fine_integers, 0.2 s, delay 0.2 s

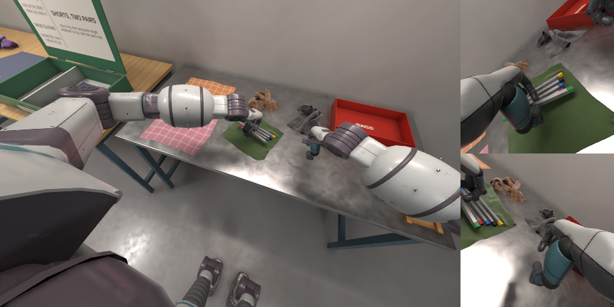R 667 -122 68, 0 0 -100, 99 13 0, 15, tips 24 33 134, 26 83 135, 9 54 93. L 689 151 36, 0 0 -100, -97 26 0, 1, tips 25 -42 134, 28 -70 136, 9 -56 79. Base. Head 24 57. Camera 156 28 670, 49 22 -84, 41 -91 0
66688,-12199,6819,20692,23605,41,1514,2361,3297,13362,2578,8303,13476,853,5399,9259,68875,15087,3558,19125,-24879,-11,64,2453,-4206,13355,2790,-7009,13613,885,-5613,7857,0,0,0,4212,10014

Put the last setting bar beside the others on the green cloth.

66667,-12188,6849,20713,23566,52,1520,2366,3301,13363,2580,8307,13471,854,5409,9260,68930,15116,2653,19133,-24870,-7,6,2494,-4797,13125,2900,-6322,13218,885,-5615,7846,1,0,0,4196,10009
